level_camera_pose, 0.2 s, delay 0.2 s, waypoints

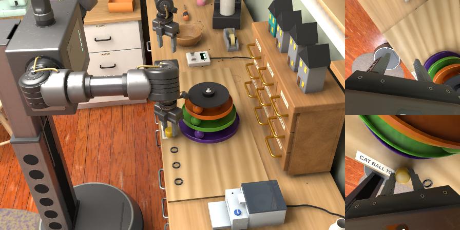R -71 1126 1238, 0 100 0, 77 0 -64, 38. L -74 949 1578, 0 100 1, 77 0 -64, 64. Base. Camera 2020, -3 65 76, 100 5 0
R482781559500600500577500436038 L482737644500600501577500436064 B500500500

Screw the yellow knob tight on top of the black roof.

R485766559500600500585500447032
